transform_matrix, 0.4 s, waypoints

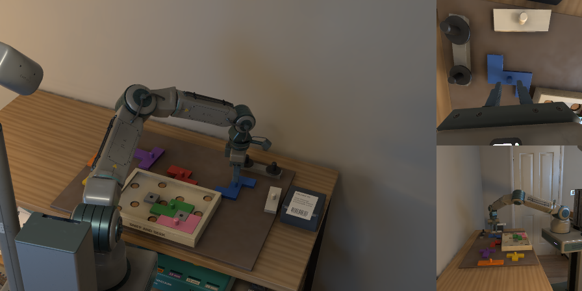R 599 -271 73, 0 0 -100, -100 -7 0, 33. Base. Camera -980 -472 1363, 79 14 -59, 21 -98 6
matrix: 0.073 -0.997 0.000 0.599 -0.997 -0.073 0.003 -0.271 -0.003 0.000 -1.000 0.073; gripper: 0.033
base: 0.000 0.000 0.000

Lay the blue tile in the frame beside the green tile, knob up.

matrix: 0.074 -0.997 0.005 0.598 -0.997 -0.074 0.001 -0.271 -0.001 -0.005 -1.000 0.040
